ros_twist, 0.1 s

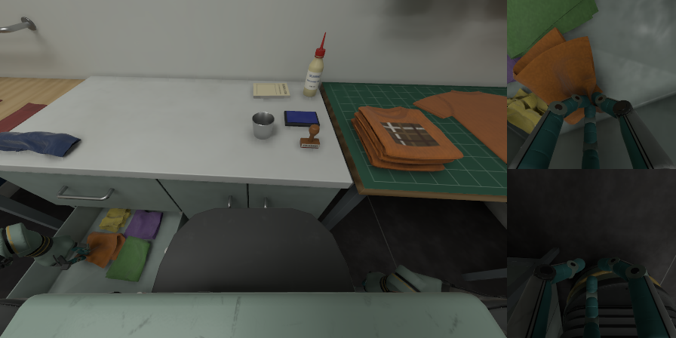R 132 -418 -20, 0 0 -100, -87 50 0, 24, tips 0 -20 147, 18 10 146, -17 10 147. L 244 661 44, 6 -1 -100, -100 6 -6, 2, tips 0 9 150, 4 -8 147, -6 -7 147. Base. Head 0 52. Camera 97 0 762, 62 0 -79, 0 -100 0

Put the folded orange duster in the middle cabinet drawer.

right_twist: {linear: {x: 0.000, y: 0.000, z: 0.000}, angular: {x: 0.00, y: 0.00, z: 0.00}}
right_gripper: {position: 0.024}
right_thumb: {thumb_x: 0.000, thumb_y: 0.000, thumb_z: 0.000}
right_index: {index_x: 0.000, index_y: 0.000, index_z: 0.000}
right_middle: {middle_x: 0.000, middle_y: 0.000, middle_z: 0.000}
left_twist: {linear: {x: 0.006, y: -0.004, z: 0.026}, angular: {x: -0.01, y: -0.08, z: 0.00}}
left_gripper: {position: 0.010}
left_thumb: {thumb_x: 0.000, thumb_y: 0.000, thumb_z: 0.000}
left_index: {index_x: 0.000, index_y: 0.000, index_z: 0.000}
left_middle: {middle_x: 0.000, middle_y: 0.000, middle_z: 0.000}
cmd_vel: {linear: {x: 0.000, y: 0.000}, angular: {z: 0.00}}
head: {pan: 0.00, tilt: 0.00}
